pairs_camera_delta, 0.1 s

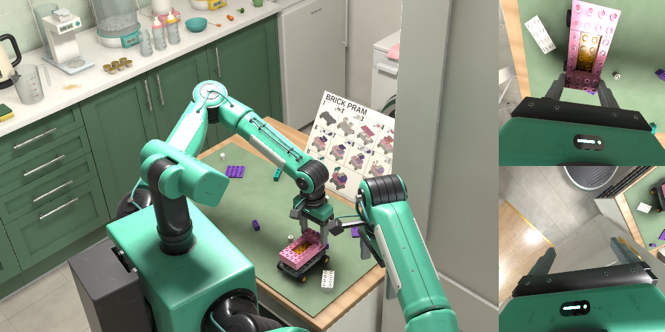R 268 223 1308, 8 81 58, -28 -54 79, 110. L 185 196 1797, 9 81 58, -70 -37 61, 62. Base. Camera 1314, -8 -81 -58

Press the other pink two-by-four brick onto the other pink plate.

R: position x=+0 y=+0 z=+0 rotation rx=-0.1 ry=+0.0 rz=+0.0 | L: position x=+0 y=+5 z=+3 grip=-10 | base forward=+0 left=+0 turn_left=+0.0
